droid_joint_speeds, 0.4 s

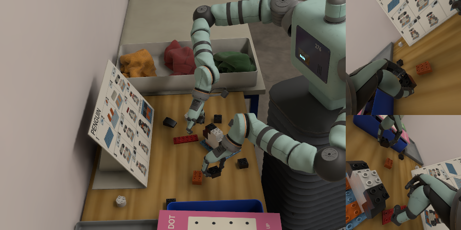R joints 74 52 -83 110 60 -57 72, 486 -78 83, -1 -1 -100, 83 56 -1, 31, tips 13 9 92, 13 70 93, 5 37 62. L joints 63 50 -71 110 59 -88 108, 505 132 78, 0 -1 -100, -100 -3 0, 26, tips 13 -19 104, 19 -57 106, 5 -57 105. Torso joints 267. Base. Camera 857 950 1083, -21 -73 -65, -94 33 -7

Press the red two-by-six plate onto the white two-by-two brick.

[0.08, 0.04, -0.25, -0.39, 0.52, 0.81, -1.47, 0.65, 0.000, 0.009, -0.002, 0.003, -0.007, 0.000, 0.000, 0.000, 0.000, 0.31, -0.48, -0.12, 0.20, 0.63, -1.14, 1.27, 0.86, 0.000, 0.000, 0.000, 0.000, 0.000, 0.000, 0.000, 0.000, 0.000, -0.001, 0.000, 0.000, 0.000]
